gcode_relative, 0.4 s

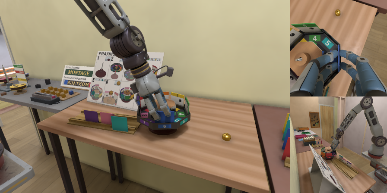R 694 -338 111, 21 -33 -92, -88 -48 -2, 1, tips 19 -8 147, 18 9 147, -18 10 146, -18 -8 147. Base. Camera 228 -565 380, 79 49 -37, 51 -86 -5

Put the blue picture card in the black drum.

G91 G1 X0.0 Y0.0 Z0.0 A0.0 B0.0 C0.0 S12.9
M100 (thumb) 0.0 -8.2 0.5
M100 (index) 0.0 8.0 0.3
M100 (middle) 0.0 8.2 0.5
M100 (ring) 0.0 -8.1 0.5
